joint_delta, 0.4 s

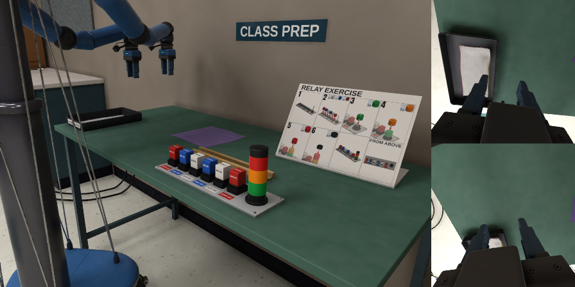R joints 8 51 51 0 -101 35, 696 -305 253, 0 1 -100, -69 -72 0, 53. L joints -39 46 59 0 -105 -5, 548 -164 252, 0 1 -100, -69 -72 0, 52. Torso joints 830. Base. Camera -1053 -748 436, 94 10 -31, 10 -99 1

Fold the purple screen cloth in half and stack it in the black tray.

R502497507501497498500 L498500501499499502500 B482475500
